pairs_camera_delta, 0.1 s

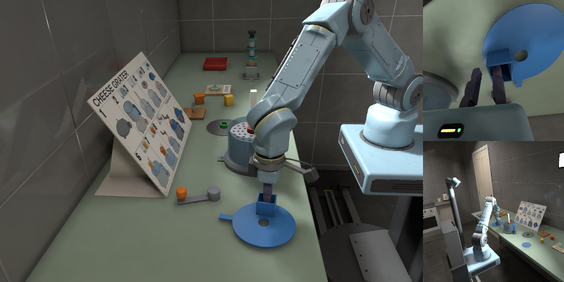R 128 127 769, 4 87 49, -26 48 -84, 22. Base. Camera 536, -4 -87 -49

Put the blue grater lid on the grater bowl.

position x=+1 y=+4 z=+5 rotation rx=+0.0 ry=+0.0 rz=+0.1 | base forward=+0 left=+0 turn_left=+0.0
